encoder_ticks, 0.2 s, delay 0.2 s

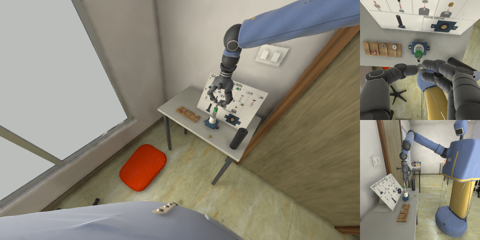R joints 119 18 -123 102 -62 22 -76, 759 -28 231, 0 0 -100, -38 -92 0, 7, tips 0 -16 158, 15 14 160, -15 14 160. Torso joints 663. Base. Camera 133 20 717, 64 20 -74, 30 -95 0
3404,2249,653,3209,1340,2303,1185,7,0,-16,158,15,14,160,-15,14,160,663,0,0,2048

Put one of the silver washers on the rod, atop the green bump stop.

3402,2245,650,3193,1339,2307,1174,4,0,-13,157,15,13,160,-15,12,159,663,0,0,2048
